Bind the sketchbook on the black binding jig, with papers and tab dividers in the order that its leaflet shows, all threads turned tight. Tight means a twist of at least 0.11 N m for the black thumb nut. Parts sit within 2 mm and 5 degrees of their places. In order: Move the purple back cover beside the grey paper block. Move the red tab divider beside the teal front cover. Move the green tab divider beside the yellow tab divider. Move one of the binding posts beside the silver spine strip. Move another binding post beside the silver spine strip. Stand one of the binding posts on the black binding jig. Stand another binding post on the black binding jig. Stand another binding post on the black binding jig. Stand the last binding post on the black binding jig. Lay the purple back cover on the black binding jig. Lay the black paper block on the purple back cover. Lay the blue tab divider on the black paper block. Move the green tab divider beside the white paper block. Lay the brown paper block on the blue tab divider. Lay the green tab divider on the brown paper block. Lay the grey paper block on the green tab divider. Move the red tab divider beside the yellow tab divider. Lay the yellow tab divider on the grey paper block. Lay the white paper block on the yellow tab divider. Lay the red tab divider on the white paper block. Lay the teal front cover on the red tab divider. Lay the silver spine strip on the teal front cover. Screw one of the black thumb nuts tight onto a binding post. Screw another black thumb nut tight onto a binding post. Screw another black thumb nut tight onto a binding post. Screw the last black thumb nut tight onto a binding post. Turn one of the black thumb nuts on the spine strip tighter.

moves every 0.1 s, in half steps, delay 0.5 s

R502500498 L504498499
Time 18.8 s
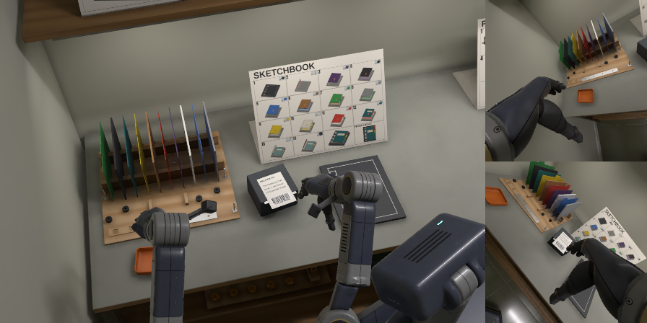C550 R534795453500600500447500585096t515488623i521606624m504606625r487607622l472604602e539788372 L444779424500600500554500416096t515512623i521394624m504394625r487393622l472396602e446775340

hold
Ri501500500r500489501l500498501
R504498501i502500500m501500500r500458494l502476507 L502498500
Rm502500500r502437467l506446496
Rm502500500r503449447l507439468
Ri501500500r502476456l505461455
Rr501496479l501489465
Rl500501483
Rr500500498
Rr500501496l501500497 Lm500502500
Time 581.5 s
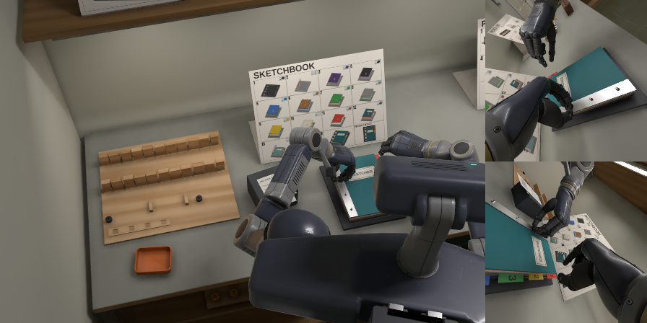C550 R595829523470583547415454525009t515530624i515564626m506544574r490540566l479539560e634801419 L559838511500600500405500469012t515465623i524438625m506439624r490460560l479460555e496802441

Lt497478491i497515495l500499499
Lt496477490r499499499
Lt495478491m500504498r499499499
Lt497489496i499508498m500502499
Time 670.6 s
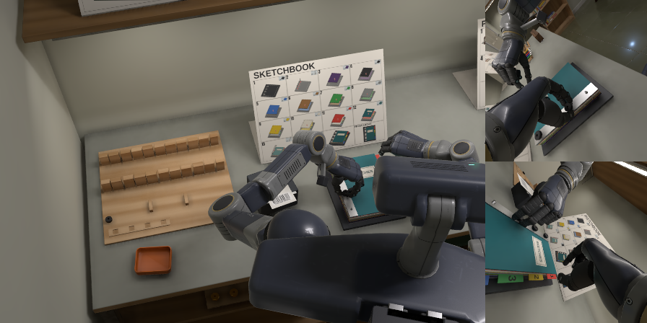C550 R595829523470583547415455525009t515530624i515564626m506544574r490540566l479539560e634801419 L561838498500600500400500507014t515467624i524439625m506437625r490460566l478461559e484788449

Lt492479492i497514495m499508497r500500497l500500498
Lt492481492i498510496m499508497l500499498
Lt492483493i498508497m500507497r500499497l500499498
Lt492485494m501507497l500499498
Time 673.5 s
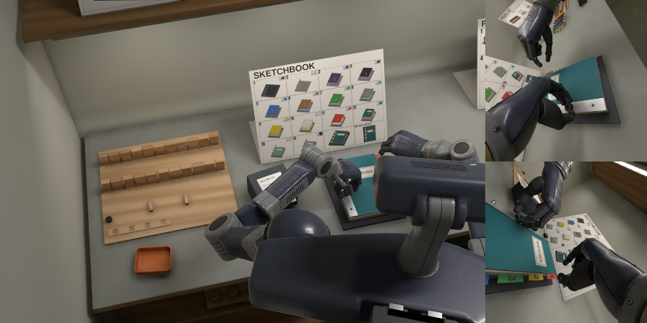C550 R595829523470583547415455525009t515530624i515564626m506544574r490540566l479539560e634801419 L562838498500600500417500444018t517469624i524437624m506436626r490459558l478459553e479798436

Lt503472487i498514495m499514493l501500497
Lt502479492i499510497m500512495r500500497l501500497
Lt501483494i499509498m500510496r500500497
Li499509497l500500498
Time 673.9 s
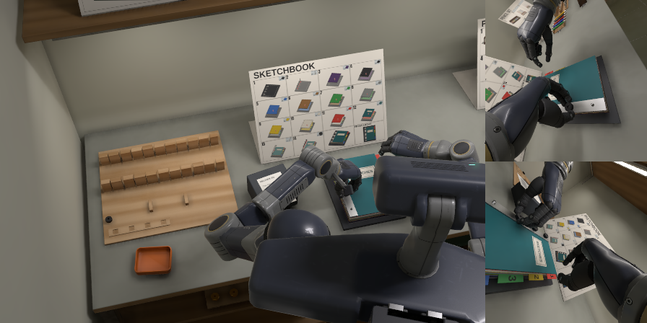C550 R595829523470583547415455525009t515530624i515564626m506544574r490540566l479539560e634801419 L562838498500600500417500444014t516467624i523436625m506438625r490460566l479461559e479797436

Lt500484494i498508497m500509496r500500497l500500498
Lt500485494i498507497m500508496l500500498
Lt500486495i499506498m500508497r500499497l500499498
L500498498502514500500t500485495l500499498
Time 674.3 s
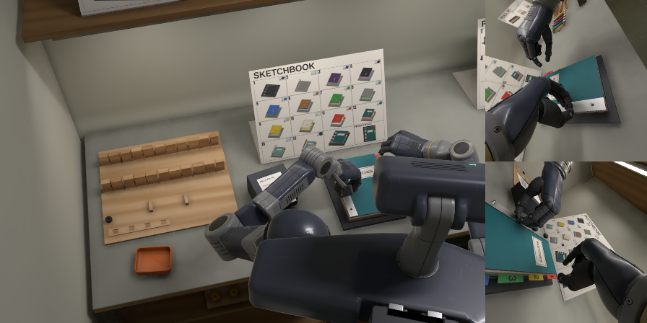C550 R595829523470583547415455525009t515530624i515564626m506544574r490540566l479539560e634801419 L562838498500600500417500444011t517465623i524438625m506439625r490460562l479461556e479798436

L500498498502536500500t501483494i499507498m500509496r500499498
L500498498500548500500r500499498l500499499
L500498498500550500500
L500498498500550500500t499484494r500499499l500499499
L503498496500550500500t498485494i499509497m499507497r499499499l500499499
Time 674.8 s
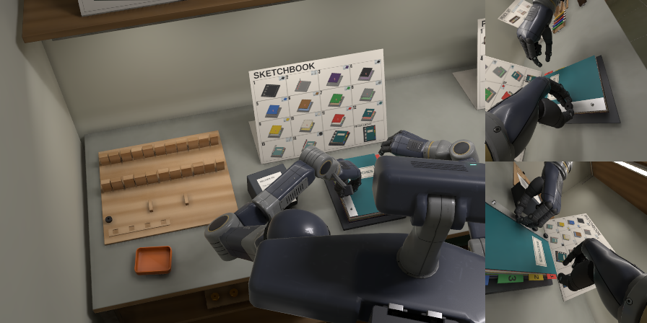C550 R595829523470583547415455525009t515530624i515564626m506544574r490540566l479539560e634801419 L562838498500600501415500448012t516465623i524438624m506439625r490459558l479460553e479797437

L503496496500536500500t497484494
L501496496t497481492i498512496m500506497
Lt497478491i498513496m500508497r500499500
Lt496477490i498514495m500508496
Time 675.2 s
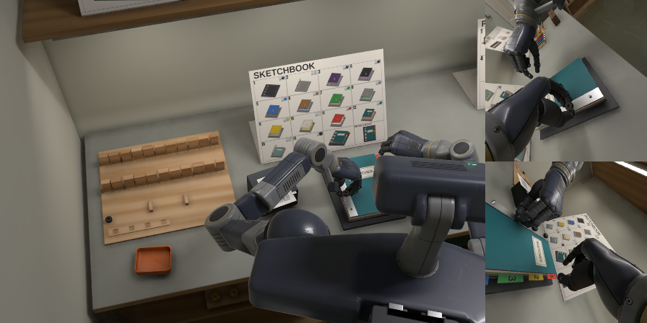C550 R595829523470583547415455525009t515530624i515564626m506544574r490540566l479539560e634801419 L561838498500600501402500482011t519465623i524437625m506441624r490458556l478459551e480793442

Lt497478491m500509496
Lt498490496i499506498m500504498
Lt500501500i499499500m500499500r500501500
Lt500502500i499498500m500498500
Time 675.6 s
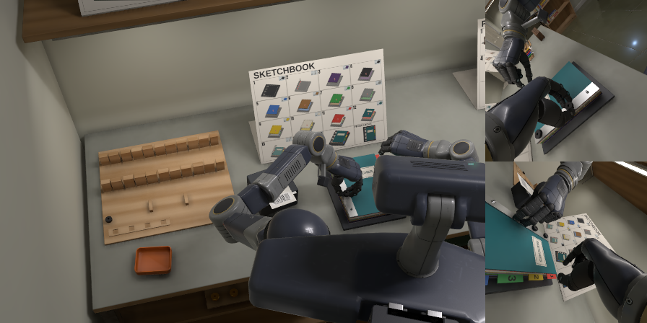C550 R595829523470583547415455525009t515530624i515564626m506544574r490540566l479539560e634801419 L562838498500600501400500498010t520464623i524437625m506442624r490457556l478458551e482791445

Lt499502500i500497500m500497500
Li500498500
hold
Li500502500
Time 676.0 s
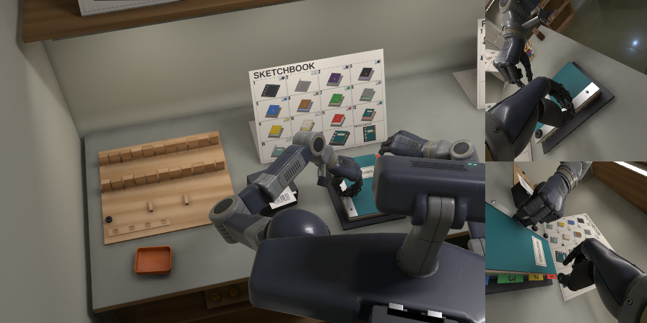C550 R595829523470583547415455525009t515530624i515564626m506544574r490540566l479539560e634801419 L562838498500600501400500498011t520465623i524436625m505442624r490457556l478458551e482791445

hold
Lm501500500
hold
hold
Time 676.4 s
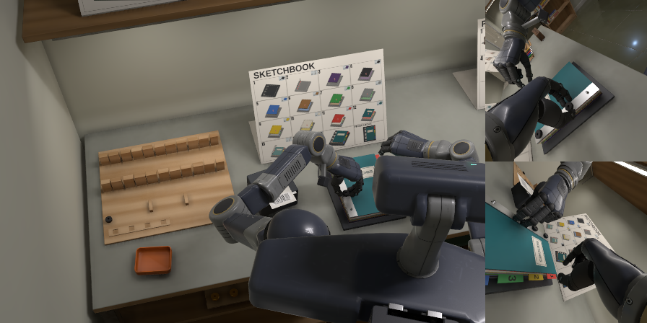C550 R595829523470583547415455525009t515530624i515564626m506544574r490540566l479539560e634801419 L562838498500600501400500498017t519468623i524434625m505439624r490458556l478458551e482791445

Lm500500499
hold
L501500496
hold
Lm500501500
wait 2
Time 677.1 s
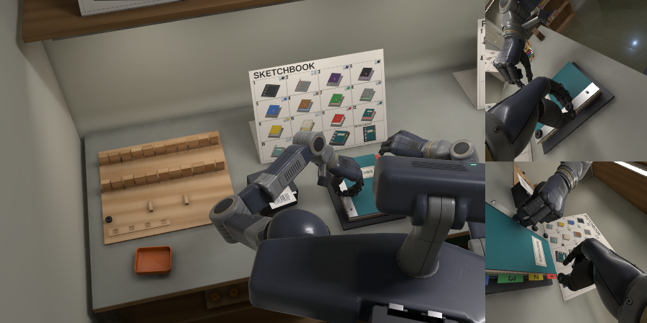C550 R595829523470583547415455525009t515530624i515564626m506544574r490540566l479539560e634801419 L562838498500600501400500498016t519468623i524436625m506438624r490458556l478458551e482791445

L501484496t500502500i500498500m499499500
L499466496
L498446498m500499500e493474517
L494434497t498503500i500499500m501496501r500501502l500501501
L464444496500488502500t497504500i500499500m501496501r500502506l501502505
L428466495500474502500t497504501m501496501r500501505l500502504
L406484493500466500500l501501506e442508442
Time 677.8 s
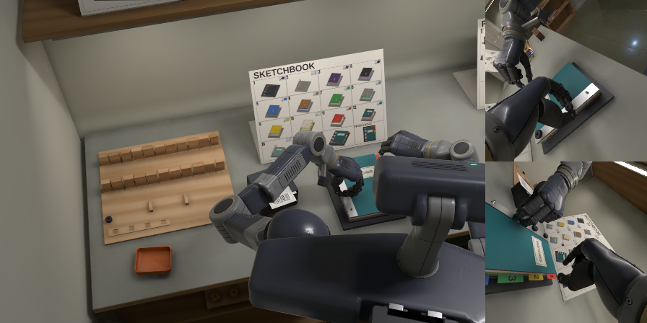C550 R595829523470583547415455525009t515530624i515564626m506544574r490540566l479539560e634801419 L562836498500600501400500498017t519468623i524435625m505438624r490458556l478458551e481790445

L398496492500464500500t498501501r500500502e444510434
L396500494502464502500i500499500r500500502l501500504e452512432
L397500496502464502500t499500500r500500502l500500502e460512431
L400500494500464502500r500500502e468510434
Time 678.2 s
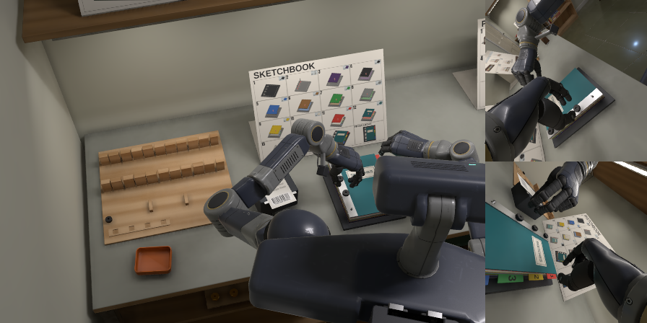C550 R595829523469583547415454525009t515530624i515564626m506544574r490540566l479539560e634801419 L556824497499600501400499491023t517472623i524433625m506434625r490459560l478460554e475787443

L398500494500464502500r500500502e474510435
L398500494502464502500r500500502e477508438
L398500494502464502500e481506442
L398500494502466502500e486504447
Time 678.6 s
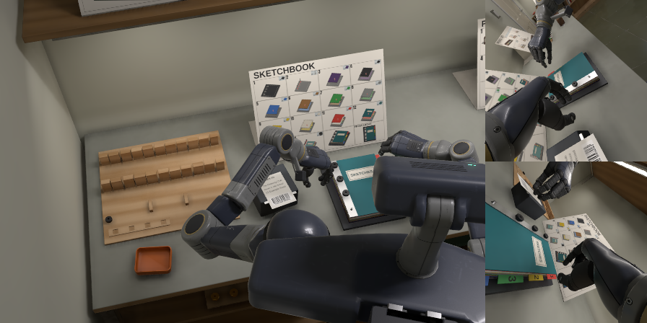C550 R595829523470583547415455525009t515530624i515564626m506544574r490540566l479539560e634801419 L533823497499600502406499465026t515474625i524433625m507433625r490459563l479461559e463790427

L398498494500464502500e489502452
L398498494500464502500e493500456
L400500494502464502500e494500461
L398500494502464502500e495500465
